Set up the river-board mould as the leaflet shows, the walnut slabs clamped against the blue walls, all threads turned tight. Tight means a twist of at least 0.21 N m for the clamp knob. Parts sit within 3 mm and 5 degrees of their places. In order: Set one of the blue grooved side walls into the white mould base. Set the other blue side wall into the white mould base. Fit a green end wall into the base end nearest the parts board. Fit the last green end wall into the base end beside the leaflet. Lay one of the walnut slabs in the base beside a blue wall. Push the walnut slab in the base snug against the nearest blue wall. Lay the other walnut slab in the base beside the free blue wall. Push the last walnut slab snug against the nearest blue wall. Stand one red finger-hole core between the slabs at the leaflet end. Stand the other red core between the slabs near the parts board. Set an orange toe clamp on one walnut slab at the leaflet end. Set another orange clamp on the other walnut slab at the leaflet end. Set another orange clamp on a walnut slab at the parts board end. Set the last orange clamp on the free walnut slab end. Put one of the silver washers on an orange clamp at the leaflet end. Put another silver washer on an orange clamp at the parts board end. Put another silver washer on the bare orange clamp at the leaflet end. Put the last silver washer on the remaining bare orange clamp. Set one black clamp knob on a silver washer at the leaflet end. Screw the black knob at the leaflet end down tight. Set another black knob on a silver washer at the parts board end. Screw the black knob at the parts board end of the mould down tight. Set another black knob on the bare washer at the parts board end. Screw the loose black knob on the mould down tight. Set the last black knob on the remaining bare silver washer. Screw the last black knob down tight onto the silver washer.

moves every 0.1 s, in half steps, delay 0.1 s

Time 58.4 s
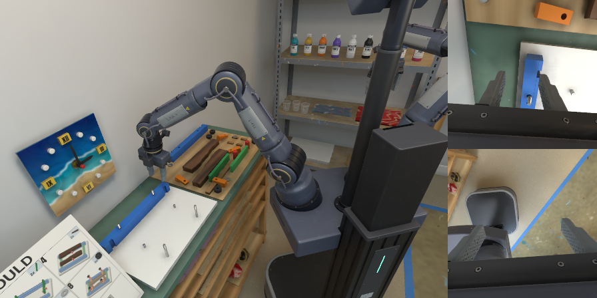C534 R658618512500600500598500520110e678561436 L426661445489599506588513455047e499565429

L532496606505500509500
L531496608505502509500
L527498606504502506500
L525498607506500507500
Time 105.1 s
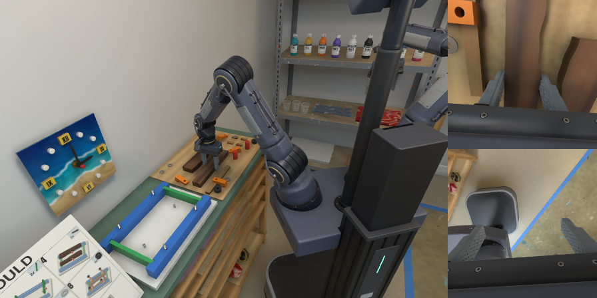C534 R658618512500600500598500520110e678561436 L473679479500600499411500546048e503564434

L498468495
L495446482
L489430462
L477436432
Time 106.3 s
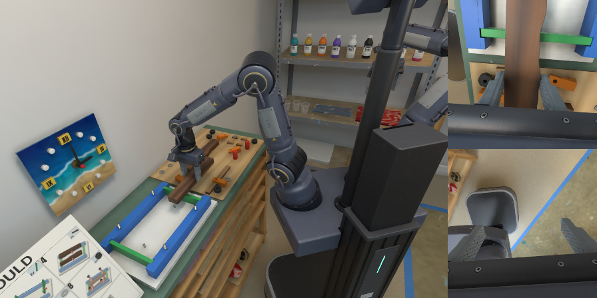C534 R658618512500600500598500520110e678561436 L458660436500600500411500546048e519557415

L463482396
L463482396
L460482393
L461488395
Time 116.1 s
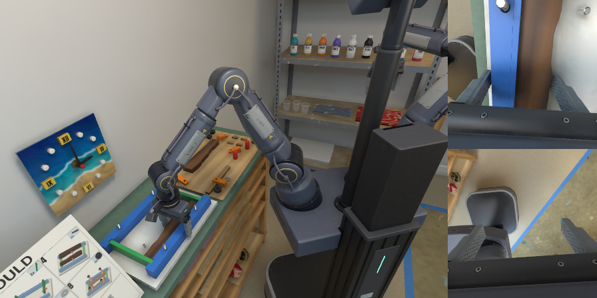C534 R658618512500600500598500520110e678561436 L449675391500600500411500546086e499565422

L501458498
L503462499
L502476501
hold
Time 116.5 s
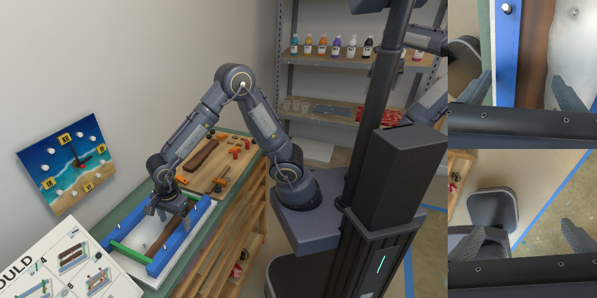C534 R658618512500600500598500520110e678561436 L449668391500600500411500546086e504563421

hold
hold
hold
L503488504500500500472
L504476515
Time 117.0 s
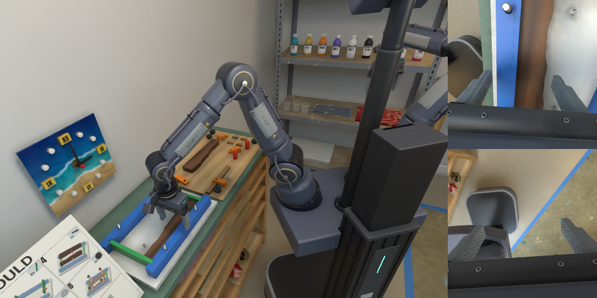C534 R658618512500600500598500520110e678561436 L449667391500600500411500546086e505562421

L506470543
L510474573
L513482595500502500500
L515490604
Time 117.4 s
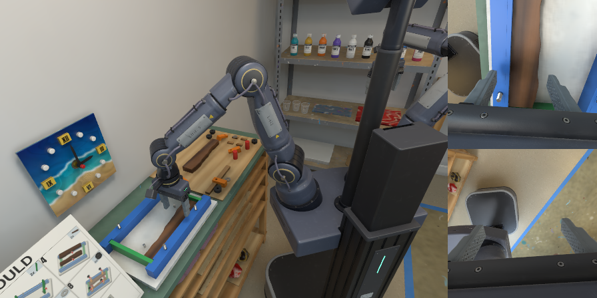C534 R658618512500600500598500520110e678561436 L450661402500600500411500546065e512559420

L516494612
L516492612
L515492613
L515494609501502498500
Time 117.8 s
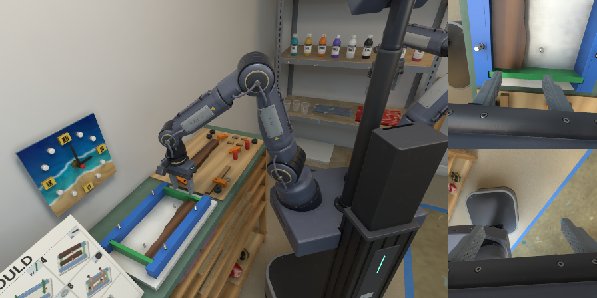C534 R658618512500600500598500520110e678561436 L453660425500600500412500547058e517557417

L514494611
L515494609502502501500
L515494609
L515494609
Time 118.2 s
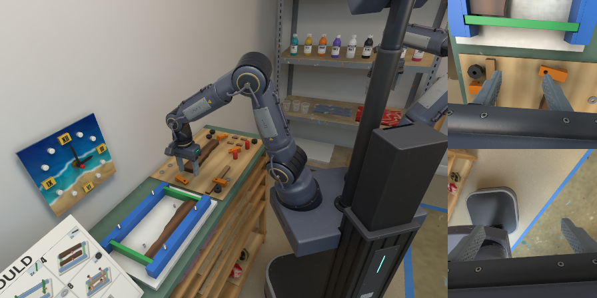C534 R658618512500600500598500520110e678561436 L456659448500600500412500548058e515558418

L515492609
L515492609500502500500
L516492612
L514494611
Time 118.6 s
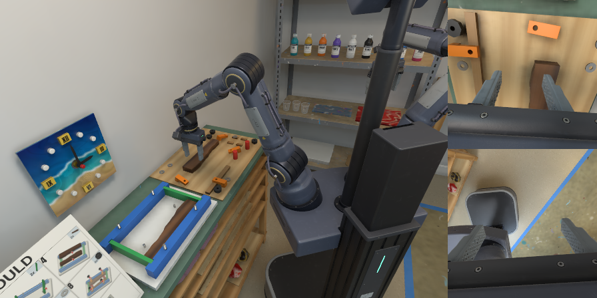C534 R658618512500600500598500520110e678561436 L459657471500600499413500548058e510560424

L515494609
L514494606
L512500592502502501500
L511508576
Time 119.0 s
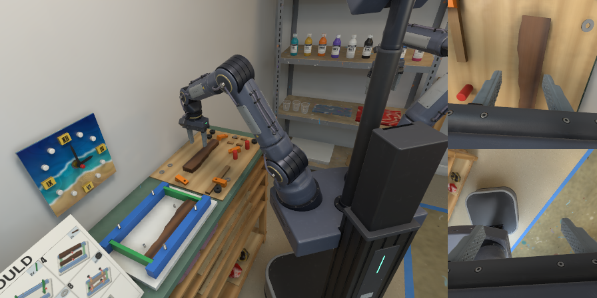C534 R658618512500600500598500520110e678561436 L461656494500600500413500549058e504563436

L507514545
L505514522
L500508504
hold
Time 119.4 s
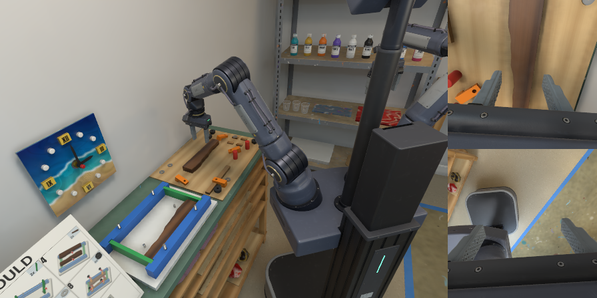C534 R658618512500600500598500520110e678561436 L463659503500600500413500549058e501567443

hold
L501500498
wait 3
L500498496
hold
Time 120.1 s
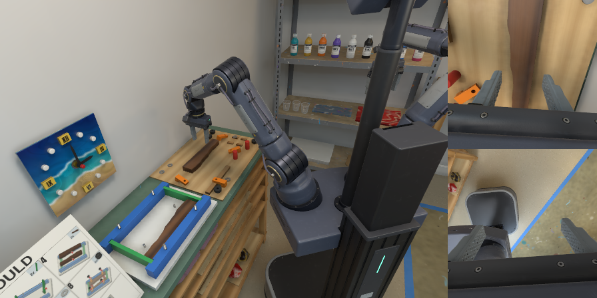C534 R658618512500600500598500520110e678561436 L462660503500600500413500549058e501567444

hold
hold
L501510498
L501524498e487510505
L499540497
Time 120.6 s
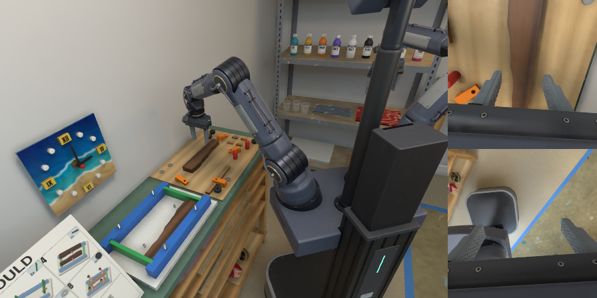C534 R658618512500600500598500520110e678561436 L462660503500600500413500549058e501567444

L499550497
L501554498
L503552499
L501544498
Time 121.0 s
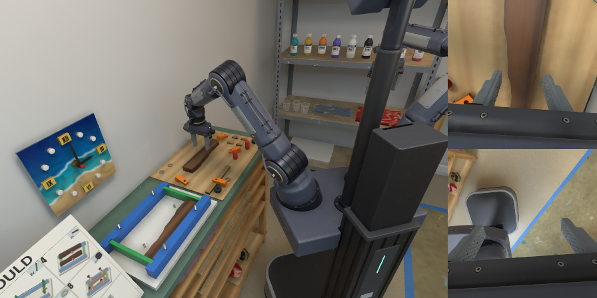C534 R658618512500600500598500520110e678561436 L462670503500600500413500549058e498570447

L501536498
L501524498
L501514498
L501504498
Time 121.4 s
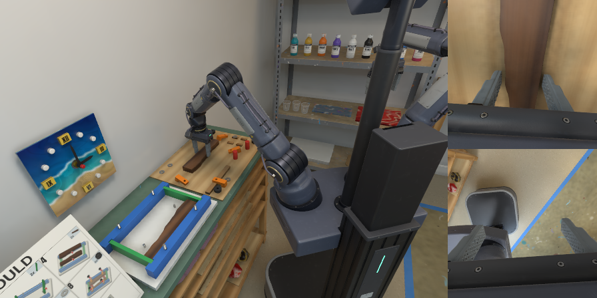C534 R658618512500600500598500520110e678561436 L462678502500600500413500549058e496572450

L501500498
hold
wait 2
L501498498500500500460
L501498498500500500460
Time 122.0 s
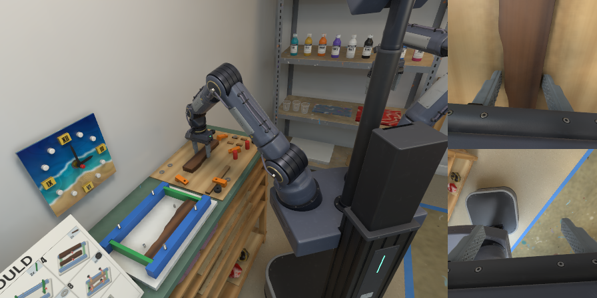C534 R658618512500600500598500520110e678561436 L462679502500600500413500549058e496573450

L501498498500500500460
L501498498500500500460
L501498498500500500490
L501498498500500500490
L501498498500500500490
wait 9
L501486498
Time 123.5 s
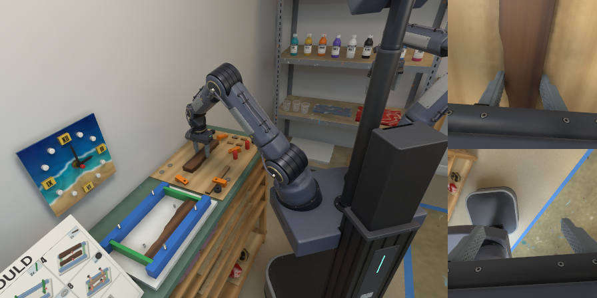C534 R658618512500600500598500520110e678561436 L462679502500600500413500549048e496573450

L501468498
L498442490
L493424477
L481428447
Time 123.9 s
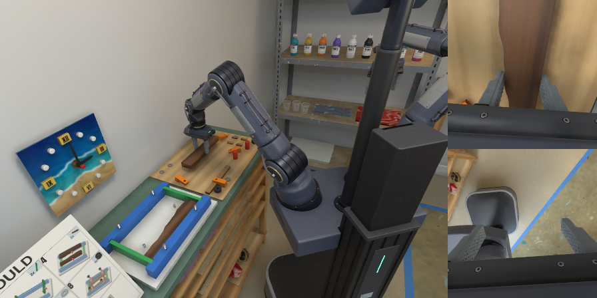C534 R658618512500600500598500520110e678561436 L462671501500600500413500549048e497571447

L470444419500498500500
L462466402
L459478396
L460484397
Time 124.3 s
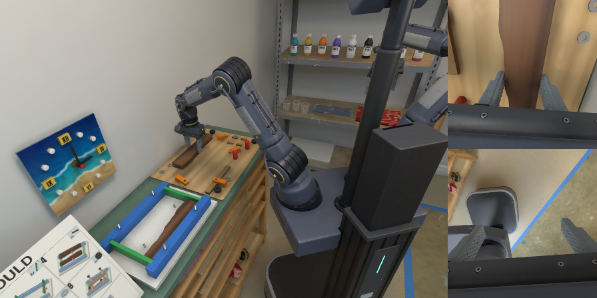C534 R658618512500600500598500520110e678561436 L455661485500600500413500549048e502565436

L459482394500498500500
L461484395
L459484394
L461484395
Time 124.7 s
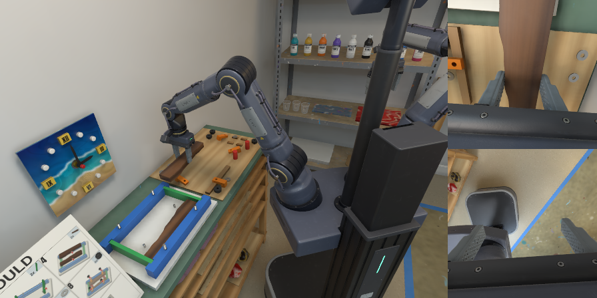C534 R658618512500600500598500520110e678561436 L447658463500600501412500548048e505562428

L461482395497498501500
L459484394
L459484396500498500500
L460484397
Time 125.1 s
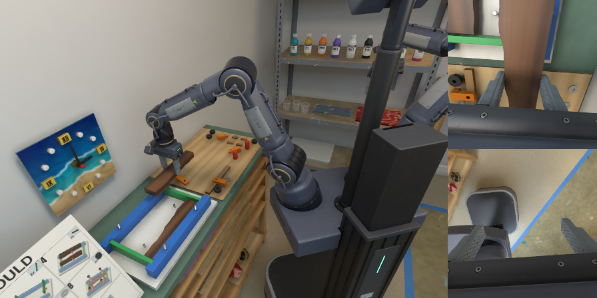C534 R658618512500600500598500520110e678561436 L439655442500600500412500547048e506561424

L459484394
L461484395499498502500
L460486397
L463500401
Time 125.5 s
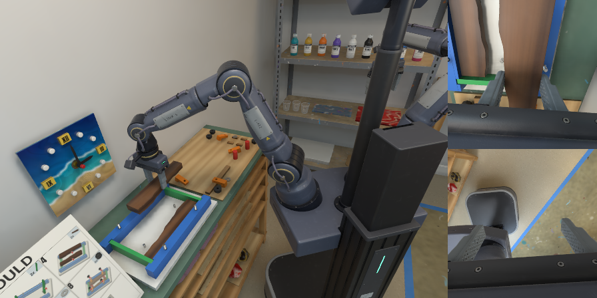C534 R658618512500600500598500520110e678561436 L430652420500600501411500546048e503563423

L466518409
L477542436e458528491
L487556467
L498550490
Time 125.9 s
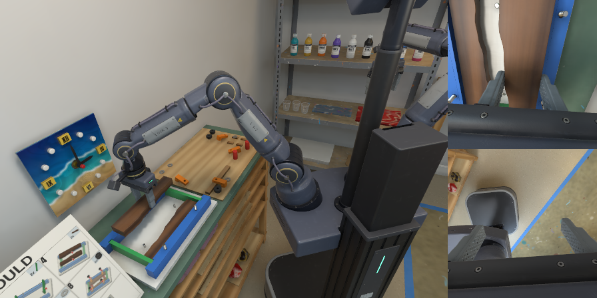C534 R658618512500600500598500520110e678561436 L424658404500600500411500546048e494569423

L501530498
L502512501500498500500
hold
hold
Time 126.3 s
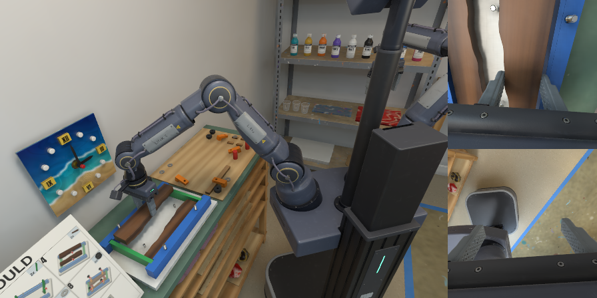C534 R658618512500600500598500520110e678561436 L424665403500600500411500546048e491571422

L503496499
hold
hold
hold
L502496501
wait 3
L503500499
L503504499
L503508499
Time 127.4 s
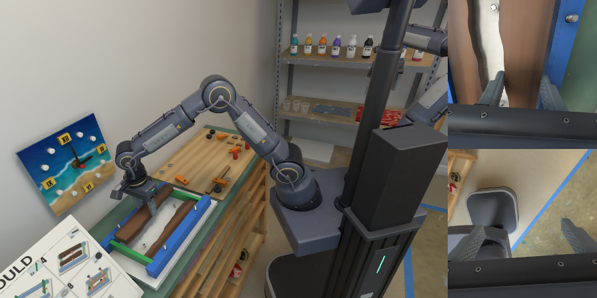C534 R658618512500600500598500520110e678561436 L424665403500600500411500545048e491571422

L503510499
L503510499
L503510499
L502510501
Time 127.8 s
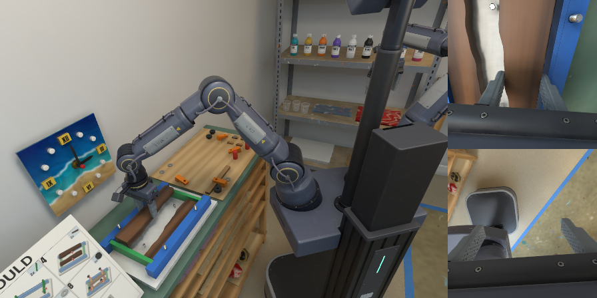C534 R658618512500600500598500520110e678561436 L424667403500600500411500545048e490572423

L502510501
L503508499
L501508498
L501508498
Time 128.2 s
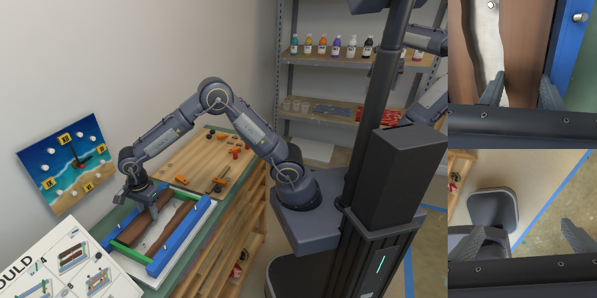C534 R658618512500600500598500520110e678561436 L424670403500600500411500545048e489572423

L500510500
L503510499
L503510499
L503508499
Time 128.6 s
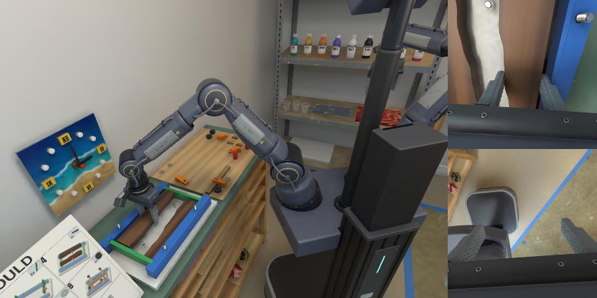C534 R658618512500600500598500520110e678561436 L424672403500600500411500545048e488573423

L503508499
L503508499
L500510500
L500510500
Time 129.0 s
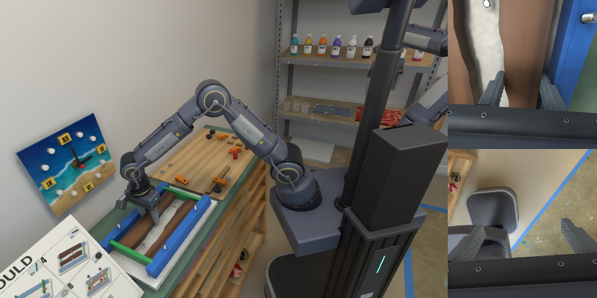C534 R658618512500600500598500520110e678561436 L424675403500600500411500545048e487574423

hold
L503500499
hold
hold
L503500499500500500510
L503500499500500500504
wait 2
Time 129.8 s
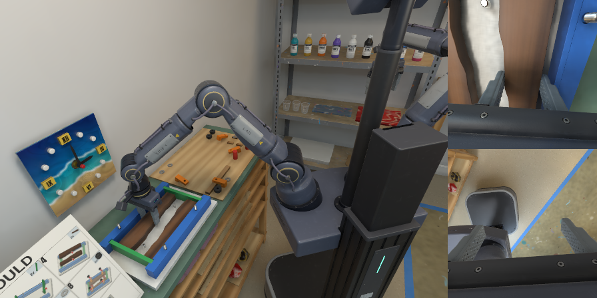C534 R658618512500600500598500520110e678561436 L424676403500600500411500545048e487575423

hold
hold
L500492500
L503476499
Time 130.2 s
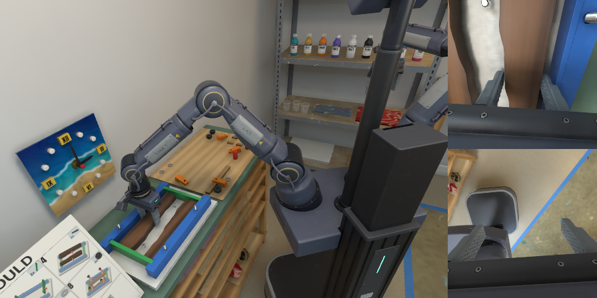C534 R658618512500600500598500520110e678561436 L424676403500600500411500545052e487575423

L503466499
L503464499
L500472500
L500484500
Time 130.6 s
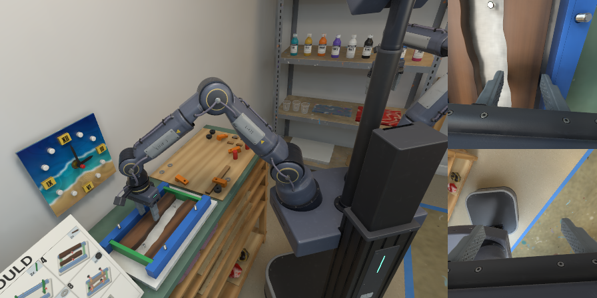C534 R658618512500600500598500520110e678561436 L424670403500600500411500545052e489573423

hold
hold
L500498500500500500540
L495498502500500500540
L488498506500500500540
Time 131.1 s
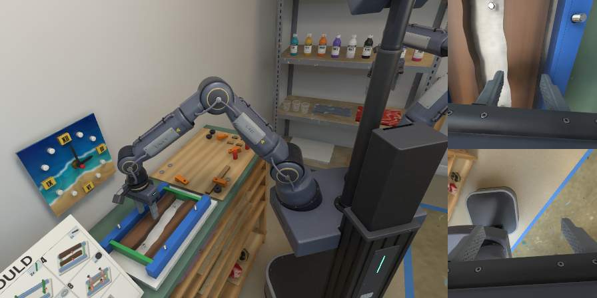C534 R658618512500600500598500520110e678561436 L424669403500600500411500545052e490572423

L484498510500500500540
L481498513500500500540
L479502512500500500539
L485510508
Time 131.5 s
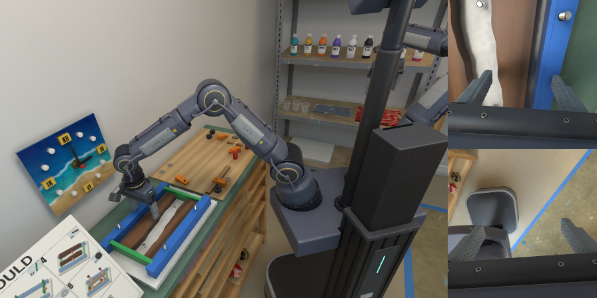C534 R658618512500600500598500520110e678561436 L420668405500600500411500545092e488574423

L494520504
L497524501
L501526498
L501520498
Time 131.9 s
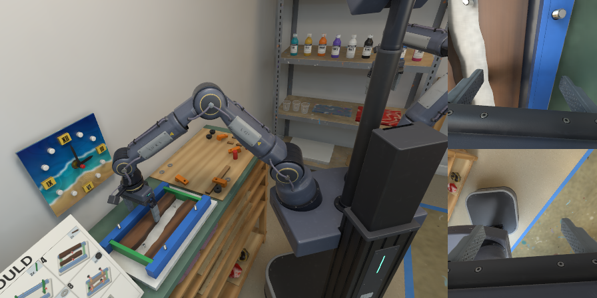C534 R658618512500600500598500520110e678561436 L418673406500600500411500545109e485577424

L503512499
hold
L503502499
hold
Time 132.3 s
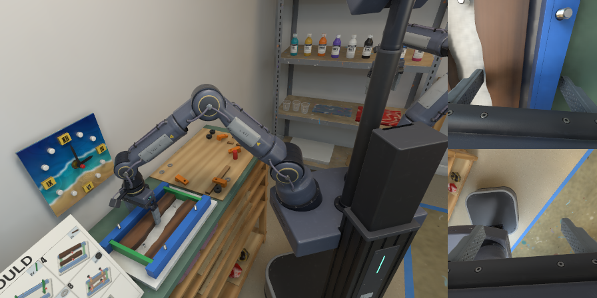C534 R658618512500600500598500520110e678561436 L418675406500600500411500545109e483578424

hold
L499496502500500500460
L496496503500500500460
L497498501500500500460
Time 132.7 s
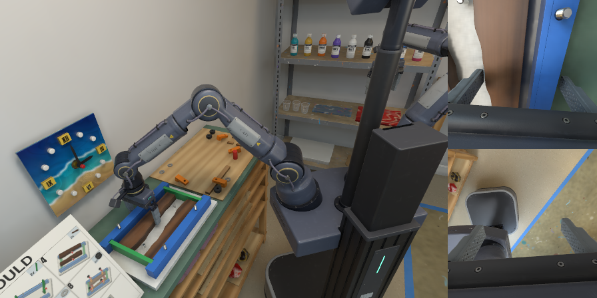C534 R658618512500600500598500520110e678561436 L418675406500600500411500545109e483578424

hold
L500498500500500500460
L500498500500500500460
L502498501500500500460
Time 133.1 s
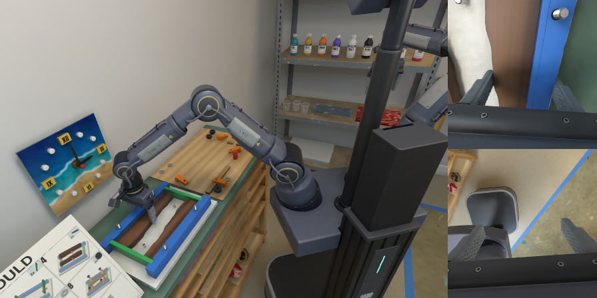C534 R658618512500600500598500520110e678561436 L418675406501600500411501545078e483578424

L502498501500500500460
L502498501500500500460
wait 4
L501498498500500500510
L501498498500500500508
hold
hold
hold
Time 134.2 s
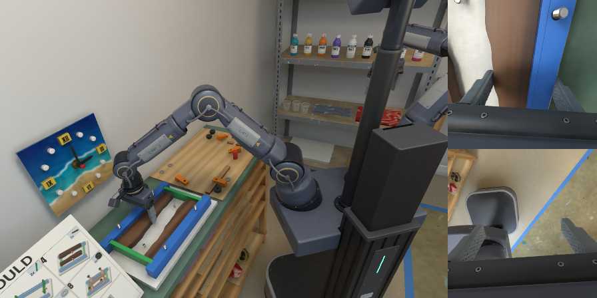C534 R658618512500600500598500520110e678561436 L417675407500600500411500545085e483578424

hold
L503492499
L503476499
L502462501
L502456501
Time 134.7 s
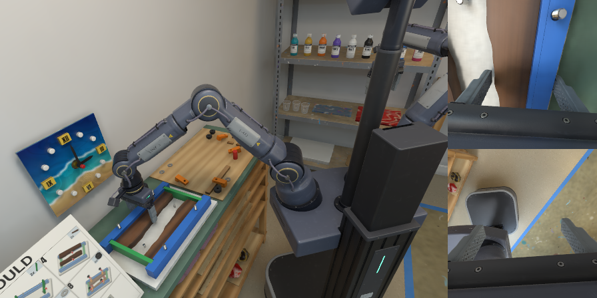C534 R658618512500600500598500520110e678561436 L418674406501600500411501545086e484578424

L503464499
L501482498
hold
hold
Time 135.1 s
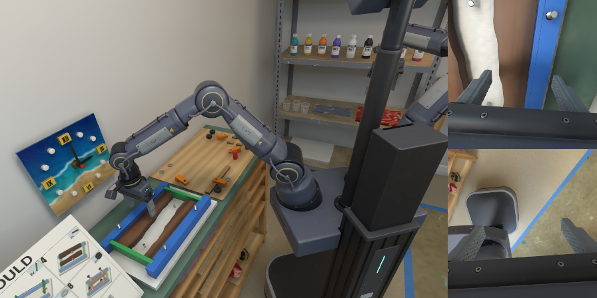C534 R658618512500600500598500520110e678561436 L418667406501600500411500545086e486575424

hold
L505486503500502500460
L511474510500504500460
L529466527500512500460
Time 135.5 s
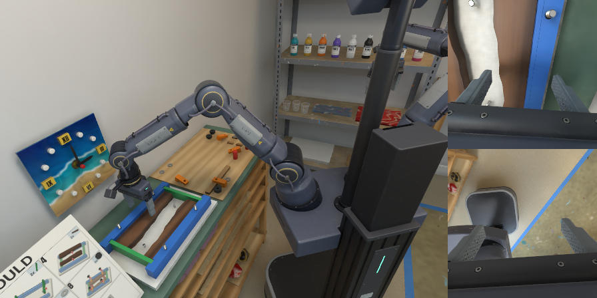C534 R657618512500600500598500520110e678561436 L418665407501600500411501546086e486575424

L549470550500520500500
L567478569500526500500
L576490578500530500460
L579498577501532498500
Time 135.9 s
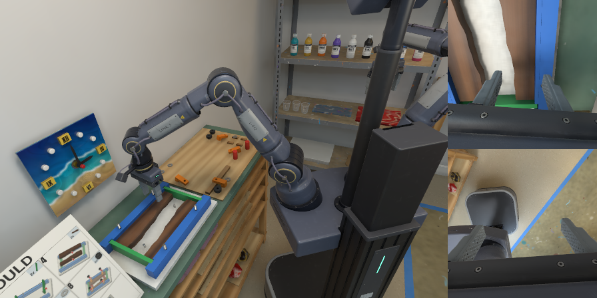C534 R658618512500600500598500520110e678561436 L428661418500600500419500559050e496567425

L578500579501532498500
L578500579500532500500
L579498582500532500500
L578498579501532498500
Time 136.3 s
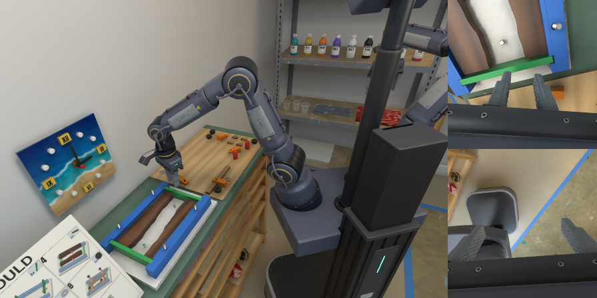C534 R658618512500600500598500520110e678561436 L444661435500600499435500576032e508561422

L578500579501532498500
L579500580500532500500
L578500579502532501500
L579500582503532499500
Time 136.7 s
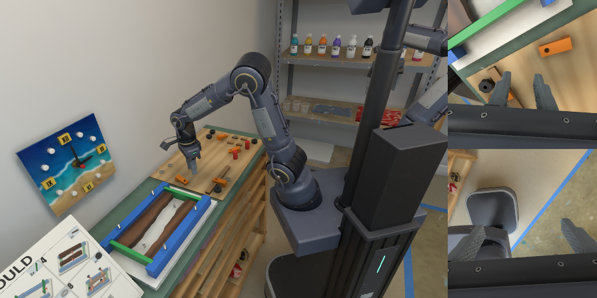C534 R658618512500600500598500520110e678561436 L460661452500600499454501589032e515558418

L577500581501532498500
L576500578500532500500
L576500578500532500500
L579500580501534498500
